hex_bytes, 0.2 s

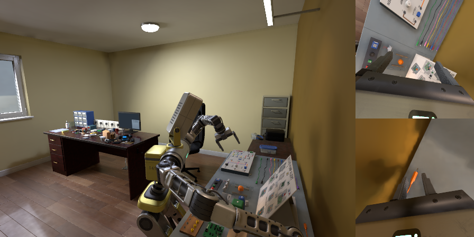R 365 638 371, 6 75 -66, -100 0 -9, 36. L 354 400 1194, 52 85 4, 84 -50 -23, 110. Base. Camera 671, 0 17 99, 100 2 0

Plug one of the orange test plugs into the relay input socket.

7EF8048987FF8BA801AC8800800800800800800000800800800
